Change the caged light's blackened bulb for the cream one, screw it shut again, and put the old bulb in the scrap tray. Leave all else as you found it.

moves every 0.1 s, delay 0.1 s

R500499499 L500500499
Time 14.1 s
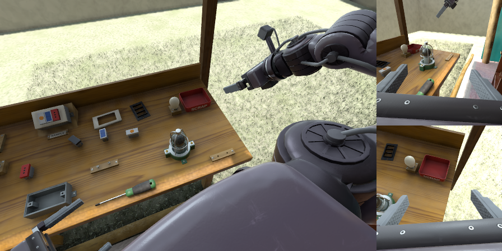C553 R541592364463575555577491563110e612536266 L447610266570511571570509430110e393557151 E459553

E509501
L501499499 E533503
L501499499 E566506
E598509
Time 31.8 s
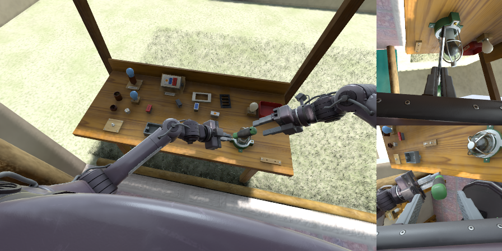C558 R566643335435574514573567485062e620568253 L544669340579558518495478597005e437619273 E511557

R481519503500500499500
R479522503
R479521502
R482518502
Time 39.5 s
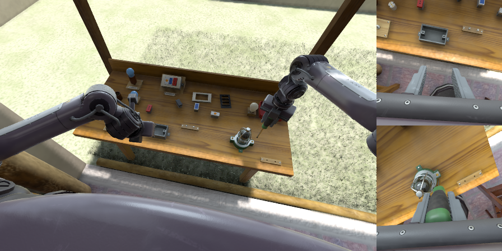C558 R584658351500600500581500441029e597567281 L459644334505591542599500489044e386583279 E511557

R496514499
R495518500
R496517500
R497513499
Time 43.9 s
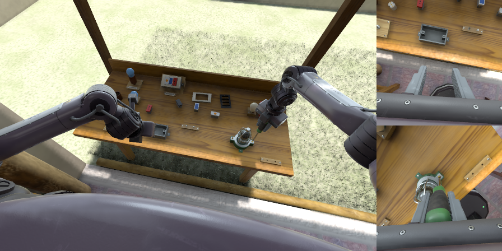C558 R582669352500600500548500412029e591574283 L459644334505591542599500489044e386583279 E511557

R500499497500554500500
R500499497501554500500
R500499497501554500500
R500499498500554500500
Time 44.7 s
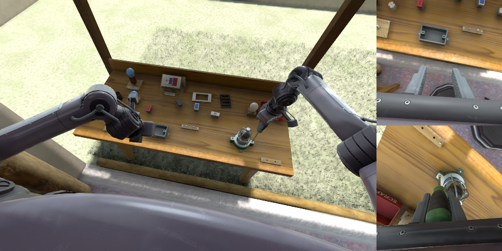C558 R583669352500600500405500469029e590580280 L459644334505591542599500489044e386583279 E511557

R499500498500551500500
R500502498500531500500
R500503498500507500500
R500502498500479500500
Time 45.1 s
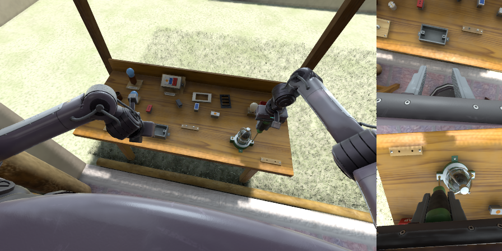C558 R583669352500600500401500516029e589582280 L459644334505591542599500489044e386583279 E511557

R500502498500456500500
R501502498500447500500
R501501498500445500500
R501501499500445500500
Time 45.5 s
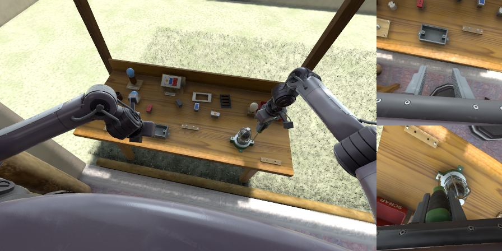C558 R583670352500600500416500446029e590580281 L459644334505591542599500489044e386583279 E511557

R500501499500445500500
R500501499500444500500
R500501498500444500500
R500501498500445500500
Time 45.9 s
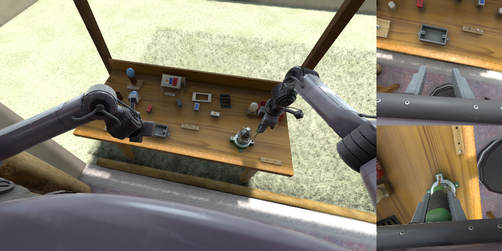C558 R583670352500600500474500403029e590578282 L459644334505591542599500489044e386583279 E511557

R500501498500445500500
R500501498500445500500
R500501498500445500500
R500501498500445500500
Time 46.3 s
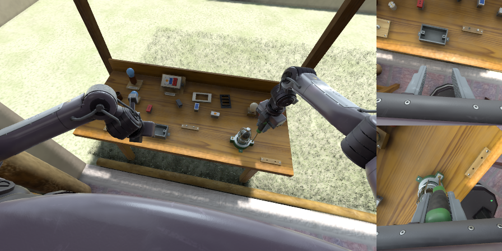C558 R582670352500600500553500415029e590575284 L459644334505591542599500489044e386583279 E511557

R500501498500444500500
R500501498500444500500e497489506
R500501498500445500500
R500501498500445500500
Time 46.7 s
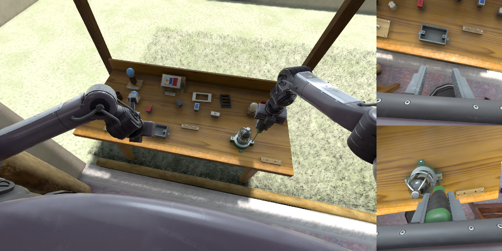C558 R582669352500600500600500492029e591569286 L459644334505591542599500489044e386583279 E511557

R500501498500444500500
R500501498500444500500
R500501498501445500500
R500501498501445501500
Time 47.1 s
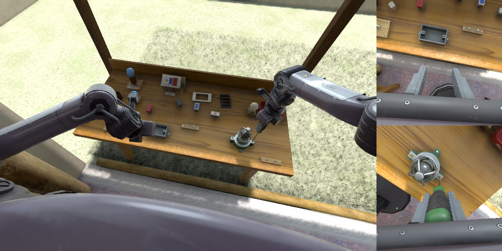C558 R582669352501600500579500561029e590566287 L459644334505591542599500489044e386583279 E511557

R501501498500444501500
R500501498500445500500
R500501498500448500500
R500501498500467500500
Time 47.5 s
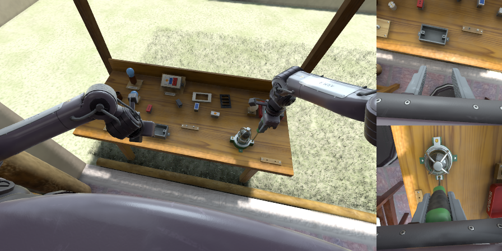C558 R582669352500600500509500600029e590561288 L459644334505591542599500489044e386583279 E511557

hold
hold
hold
R501498498
R500495498501503501500
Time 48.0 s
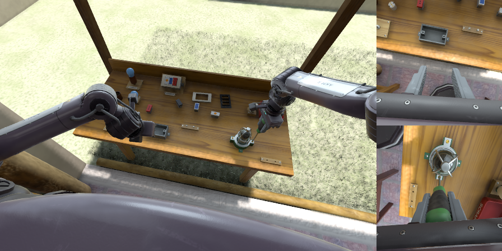C558 R582669352501600500491500600029e589559288 L459644334505591542599500489044e386583279 E511557

R500495499500522501500
R500497498500543500500
R500499498500553500500
R501499499500554500500
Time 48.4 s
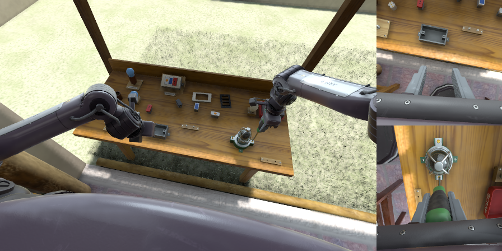C558 R582668352500600500534500594029e591561287 L459644334505591542599500489044e386583279 E511557

R501499498500554500500
R500499498500554500500
R500499499500554500500
R500499499500554500500
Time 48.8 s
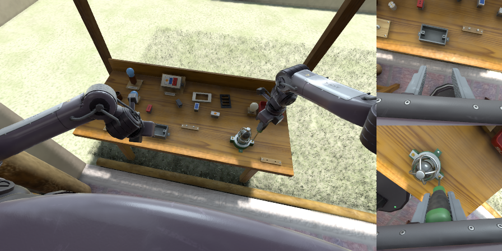C558 R582668352500600500592500538029e592566285 L459644334505591542599500489044e386583279 E511557

R500499498500554500500
R501499498500554500500
R501499498500554500500
R501500498500554500500
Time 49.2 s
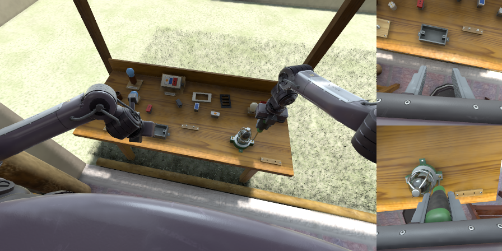C558 R582668352500600500594500467029e592570284 L459644334505591542599500489044e386583279 E511557

R501499498500554500500
R500499497500555500500
R500499497500554500500
R500499498500554500500
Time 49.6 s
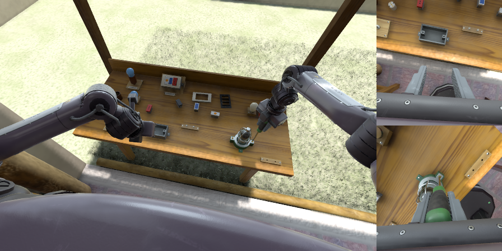C558 R582668352500600500529500404029e592575282 L459644334505591542599500489044e386583279 E511557

R500499498500554500500
R500499498500554500500
R500499497500554500500
R500498498500554500500
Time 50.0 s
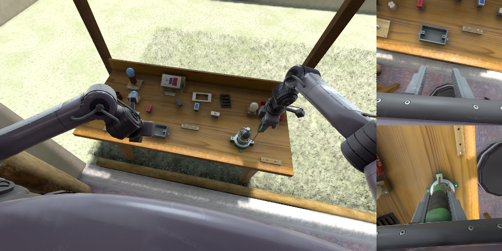C558 R583668352500600500449500414029e591578281 L459644334505591542599500489044e386583279 E511557

R500499497500554500500
R500499497500555500500
R499500498500554500500
R499500498500550500500
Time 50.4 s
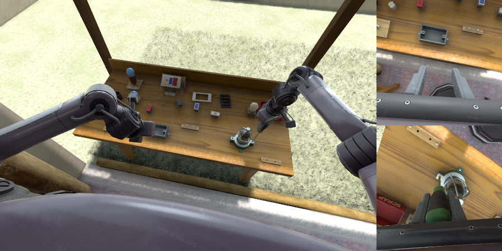C558 R583668351500600500405500470029e590581280 L459644334505591542599500489044e386583279 E511557

R499502498500531500500
R500503498501507500500
R500503498500479500500
R501503498500456500500e498491506
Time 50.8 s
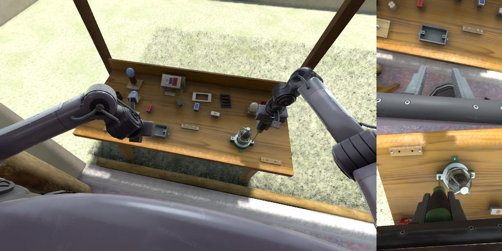C558 R582669352500600500401500515029e589583280 L459644334505591542599500489044e386583279 E511557

R501502498500446501500
R501501499500445501500
R500501499500445500500
R500501499500445499500
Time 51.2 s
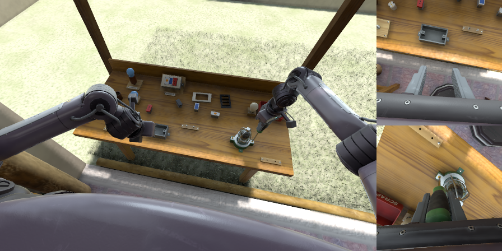C558 R583669352500600500422500437029e590578282 L459644334505591542599500489044e386583279 E511557

R500501498500445500500
R500501498501445500500
R500501498501445500500
R500501499500445500500
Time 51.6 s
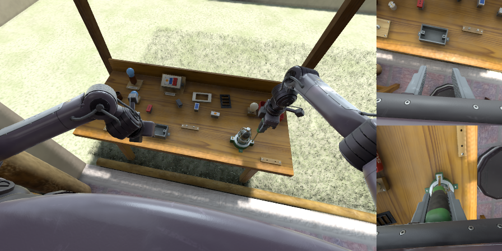C558 R583669352500600500494500400029e591575283 L459644334505591542599500489044e386583279 E511557

R500501499500445500500
R499501499500444500500
R499501498501445500500
R499501498501445500500
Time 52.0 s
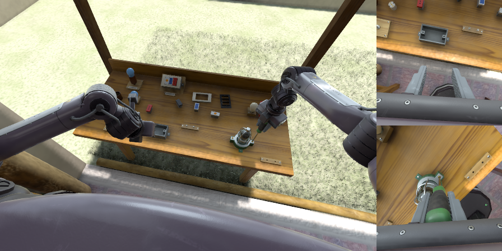C558 R583669352500600500570500428029e591572284 L459644334505591542599500489044e386583279 E511557

R500501498500445500500
R500501498500445500500
R499501498500444500500
R500501498500444500500e495489506
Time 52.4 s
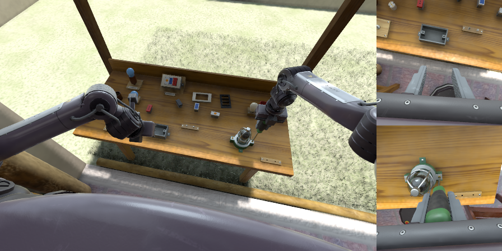C558 R582669352500600500600500503029e591568286 L459644334505591542599500489044e386583279 E511557

R500501498500445500500
R500501498500445500500
R500501498500445500500
R500501498500444500500
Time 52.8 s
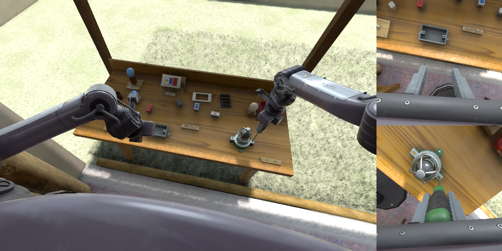C558 R582669352500600500573500569029e591564287 L459644334505591542599500489044e386583279 E511557

R500501498500444500500
R500501498500449500500
R500501498500468500500
hold
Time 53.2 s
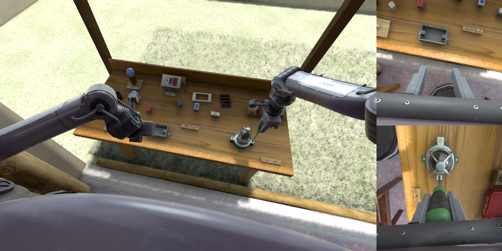C558 R582669352500600500500500600029e589559289 L459644334505591542599500489044e386583279 E511557

hold
hold
R501498498
R501495498501503501500
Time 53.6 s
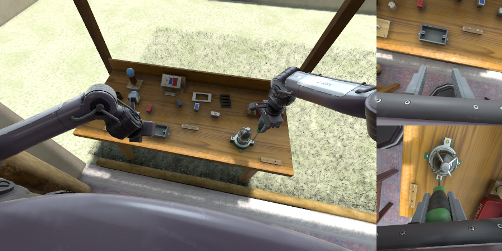C558 R582669352501600500490500600029e589558288 L459644334505591542599500489044e386583279 E511557

R500495499501522501500
R500497499500544500500
R500499498499553500500
R500499498500554500500
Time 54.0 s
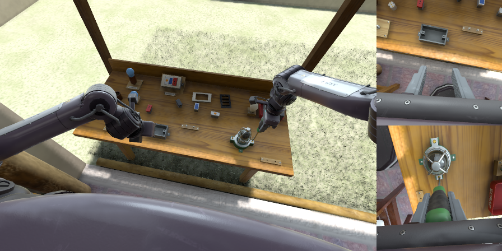C558 R582668352500600500544500590029e591561287 L459644334505591542599500489044e386583279 E511557

R500499498500554500500
R501499499500554500500
R501499499501554500500
R500499498501554500500
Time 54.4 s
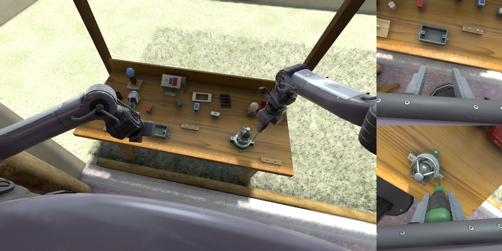C558 R582668352500600500593500538029e591565286 L459644334505591542599500489044e386583279 E511557

R500499498500554500500
R501499498500554500500
R500499498500554500500
R501499498500554500500
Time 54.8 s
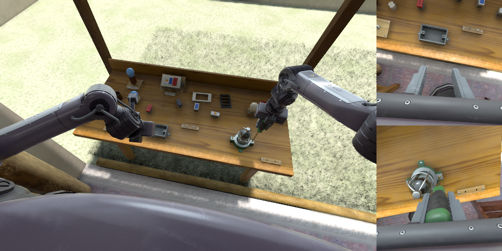C558 R582668352500600500590500457029e592569284 L459644334505591542599500489044e386583279 E511557

R500499498500554500500
R500499498500554500500
R500499498500554500500
R500499497500554500500
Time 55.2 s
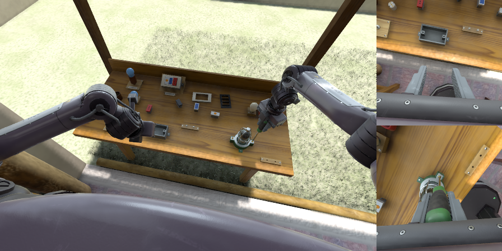C558 R582668352500600500530500404029e592573283 L459644334505591542599500489044e386583279 E511557

R500499498500554500500
R501499498500554500500
R500499497501554500500
R500499497501554500500
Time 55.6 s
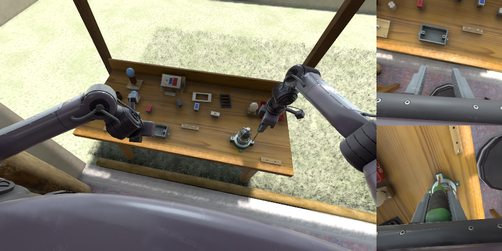C558 R583668352500600500450500414029e591577282 L459644334505591542599500489044e386583279 E511557

R500499497500555501500
R500499498500554501500
R499500498500554500500
R499500498500551500500e494502502
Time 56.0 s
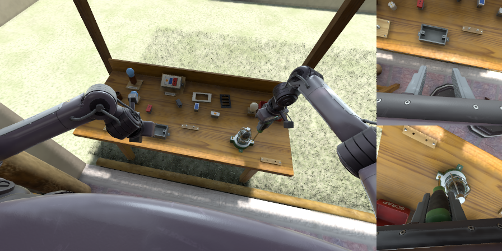C558 R583668352500600500402500479029e591580280 L459644334505591542599500489044e386583279 E511557

R499502498500531500500
R500503498500507500500
R500503498500479500500
R501503498500456500500
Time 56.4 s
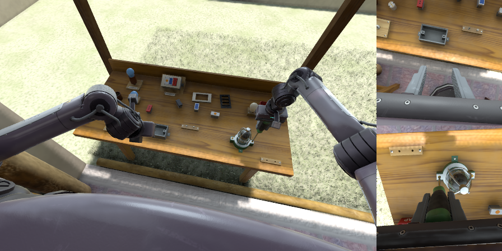C558 R583669352500600500401500511029e590582281 L459645334505591542599500489044e386583279 E511557

R501502498500446500500
R501501499500445500500
R501501499500445500500
R500501499500445500500
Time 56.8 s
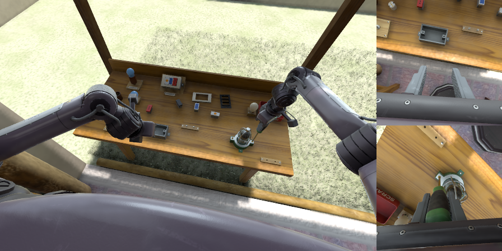C558 R583670352500600500422500437029e590579282 L459645334505591542599500489044e386583279 E511557

R500501498500444500500
R500501498501444500500
R500501498501445500500
R500501499500445500500
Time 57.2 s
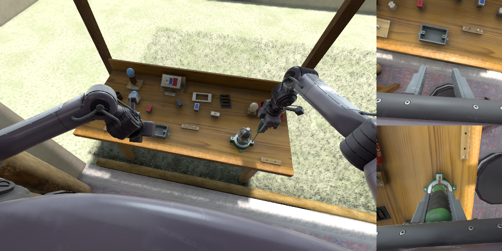C558 R583669352500600500494500400029e591576283 L459645334505591542599500489044e386583279 E511557

R500501499500444500500
R500501498500445500500
R499501498501444500500
R500501498501444500500
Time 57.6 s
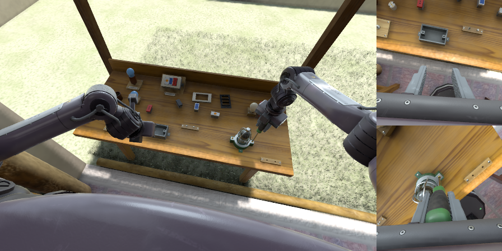C558 R583669352500600500569500428029e591573284 L459645334505591542599500489044e386583279 E511557

R500501498500444500500e496489506
R500501498500445500500
R499501498500445500500
R500501498500445500500
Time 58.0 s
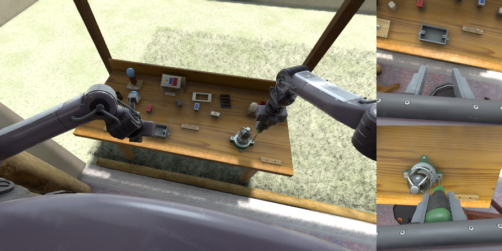C558 R582669352500600500600500503029e591568286 L459644334505591542599500489044e386583279 E511557

R500501498500444500500
R500501498501444500500
R500501498501445500500
R500501498500445501500
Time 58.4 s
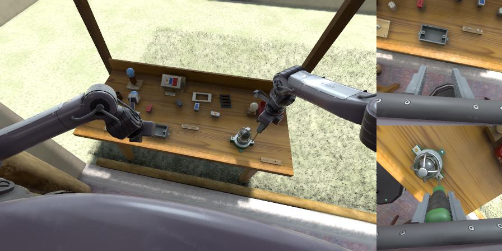C558 R582669352500600500557500582029e591562287 L459644334505591542599500489044e386583279 E511557

R500501498500445500500
R500501498500448500500
R500501498500467500500
hold
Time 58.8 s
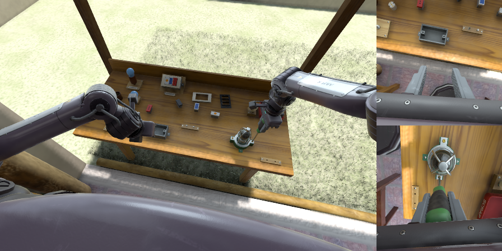C558 R582669352500600500494500600029e589558289 L459644334505591542599500489044e386583279 E511557

hold
R501501498500499501500
hold
hold
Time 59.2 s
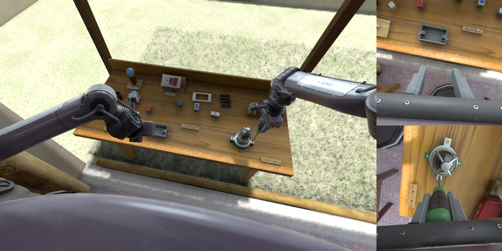C558 R582669352500600500490500599029e589557289 L459644334505591542599500489044e386583279 E511557

R500498498
R500496498501504500500
R500495498500523500500
R500496499500544501500
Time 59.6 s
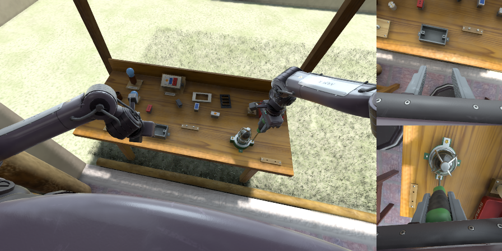C558 R582668351500600500497500600029e590557288 L459644334505591542599500489044e386583279 E511557

R500499498500553501500
R501500498500554500500
R501499498500554499500
R500499498500554500500
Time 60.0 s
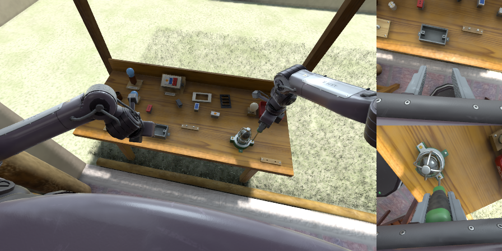C558 R582668352500600500576500565029e591563286 L459644334505591542599500489044e386583279 E511557

R500499498500554500500
R500499498500554500500
R500499499500554500500
R501499498500554500500
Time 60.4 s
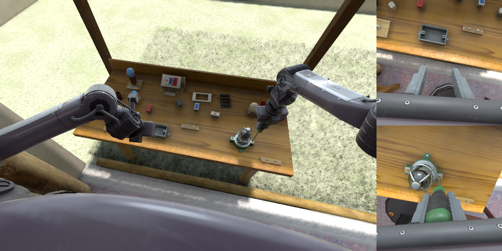C558 R582668352500600500600500497029e592566285 L459644334505591542599500489044e386583279 E511557

R501499498500554500500
R501499498500554500500
R500499498500554500500
R500499498500554500500
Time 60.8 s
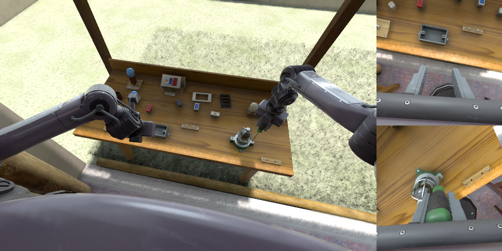C558 R582668352500600500566500424029e592571284 L459644334505591542599500489044e386583279 E511557

R500499498500554500500
R501499497500554500500
R500499498500554500500
R500499497500554500500
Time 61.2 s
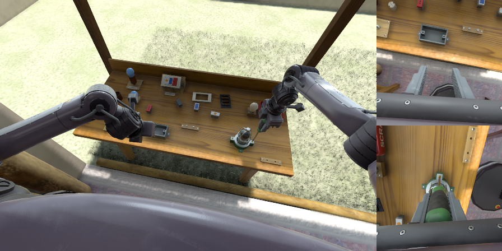C558 R583668352500600500478500402029e591576282 L459644334505591542599500489044e386583279 E511557

R500499498500554500500
R500499498500555500500
R499499497500555500500
R500499497500554500500
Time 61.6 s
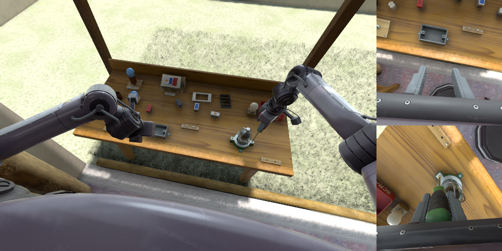C558 R583668352500600500418500442029e591578281 L459644334505591542599500489044e386583279 E511557

R500499498500554500500e495503501
R499500498500550500500
R499502498500531500500
R500504498500507500500
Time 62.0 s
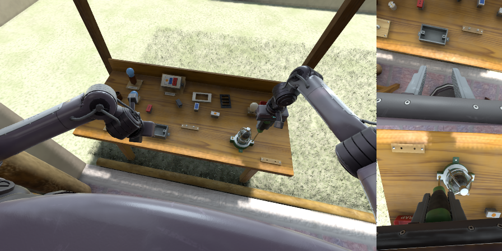C558 R582668352500600500401500514029e590581280 L459644334505591542599500489044e386583279 E511557

R500503498500478500500
R501503498500456500500
R501503498500447500500
R501502499500445500500
